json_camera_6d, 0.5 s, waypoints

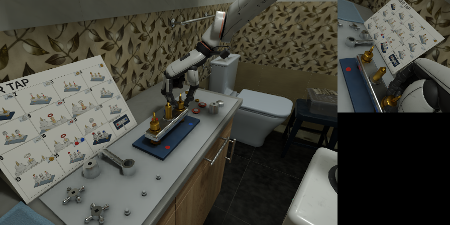R 42 -39 737, 1 86 52, -100 1 -1, 20, tips 21 42 176, 34 83 178, 8 85 177, -14 57 92, -30 56 83. Base. Camera 453, -2 -86 -52
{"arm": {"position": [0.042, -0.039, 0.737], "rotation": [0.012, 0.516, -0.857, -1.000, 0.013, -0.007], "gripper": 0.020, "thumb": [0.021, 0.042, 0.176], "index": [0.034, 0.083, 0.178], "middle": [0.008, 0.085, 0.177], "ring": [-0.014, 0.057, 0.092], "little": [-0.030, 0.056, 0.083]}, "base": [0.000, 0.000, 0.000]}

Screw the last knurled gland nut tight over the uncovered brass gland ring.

{"arm": {"position": [0.042, -0.040, 0.738], "rotation": [-0.126, 0.511, -0.850, -0.992, -0.057, 0.112], "gripper": 0.005, "thumb": [0.023, 0.068, 0.168], "index": [0.031, 0.071, 0.174], "middle": [0.008, 0.072, 0.172], "ring": [-0.015, 0.058, 0.084], "little": [-0.030, 0.057, 0.076]}, "base": [0.000, 0.000, 0.000]}
